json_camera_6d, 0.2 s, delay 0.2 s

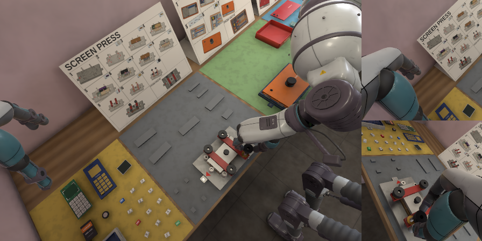R 208 81 565, 11 47 88, -98 -12 18, 12, tips 22 36 153, 23 81 154, 9 55 79. L -281 56 370, 10 47 87, 43 77 -47, 119, tips 21 14 152, 30 -130 154, 6 -130 154. Camera 648, -10 -47 -88
{"right": {"position": [0.208, 0.081, 0.565], "rotation": [-0.192, 0.875, -0.445, -0.975, -0.120, 0.184], "gripper": 0.012, "thumb": [0.022, 0.036, 0.153], "index": [0.023, 0.081, 0.154], "middle": [0.009, 0.055, 0.079]}, "left": {"position": [-0.281, 0.056, 0.370], "rotation": [0.896, -0.425, 0.127, 0.432, 0.771, -0.468], "gripper": 0.119, "thumb": [0.021, 0.014, 0.152], "index": [0.030, -0.130, 0.154], "middle": [0.006, -0.130, 0.154]}}

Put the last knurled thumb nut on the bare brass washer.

{"right": {"position": [0.207, 0.091, 0.567], "rotation": [-0.191, 0.873, -0.448, -0.976, -0.120, 0.182], "gripper": 0.000, "thumb": [0.022, 0.043, 0.151], "index": [0.024, 0.073, 0.152], "middle": [0.009, 0.055, 0.079]}, "left": {"position": [-0.280, 0.055, 0.371], "rotation": [0.896, -0.426, 0.126, 0.432, 0.772, -0.466], "gripper": 0.119, "thumb": [0.021, 0.013, 0.152], "index": [0.030, -0.130, 0.154], "middle": [0.006, -0.130, 0.154]}}
